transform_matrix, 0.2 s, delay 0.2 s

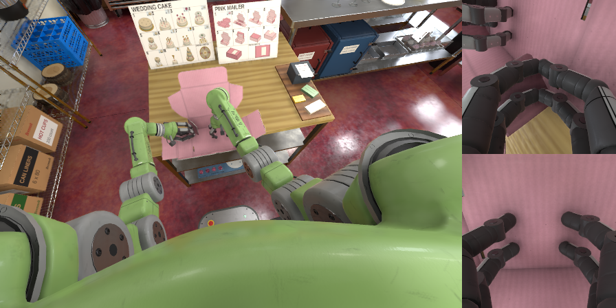R 552 -48 788, 1 0 -100, 0 100 0, 46, tips 18 -31 147, 18 31 146, -18 31 147, -18 -31 147. L 573 108 805, 16 -77 -62, -16 60 -79, 0, tips 18 4 145, 18 -5 145, -18 -4 145, -18 5 145. Base. Camera 88 -10 1517, 41 -8 -91, -19 -98 0
right matrix: -1.000 -0.001 0.010 0.552 -0.001 1.000 0.003 -0.048 -0.010 0.003 -1.000 0.788; gripper: 0.046; thumb: 0.018 -0.031 0.147; index: 0.018 0.031 0.146; middle: -0.018 0.031 0.147; ring: -0.018 -0.031 0.147
left matrix: -0.974 -0.157 0.164 0.573 -0.226 0.599 -0.769 0.108 0.023 -0.785 -0.619 0.805; gripper: 0.000; thumb: 0.018 0.004 0.145; index: 0.018 -0.005 0.145; middle: -0.018 -0.004 0.145; ring: -0.018 0.005 0.145
base: 0.000 0.000 0.000

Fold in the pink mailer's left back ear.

right matrix: -1.000 0.000 0.000 0.549 0.000 1.000 0.000 -0.050 0.000 0.000 -1.000 0.774; gripper: 0.047; index: 0.018 0.031 0.148; middle: -0.018 0.035 0.148; ring: -0.018 -0.030 0.147
left matrix: -0.977 -0.130 0.169 0.571 -0.213 0.587 -0.781 0.112 0.003 -0.799 -0.601 0.808; thumb: 0.018 -0.006 0.138; index: 0.018 0.014 0.134; middle: -0.018 0.014 0.134; ring: -0.018 -0.014 0.134
